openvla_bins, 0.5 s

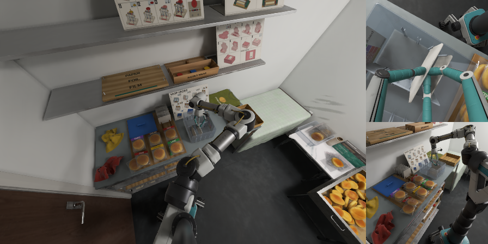R 146 44 1097, 8 75 65, -95 25 -17, 0, tips 0 -8 199, 4 3 199, -5 3 199. Base. Head -68 56. Camera 1097, 0 -55 -83

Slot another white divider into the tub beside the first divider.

128 142 150 129 128 128 3 128 128 128 128 128 128 128 128 128 128 128 128 128 128
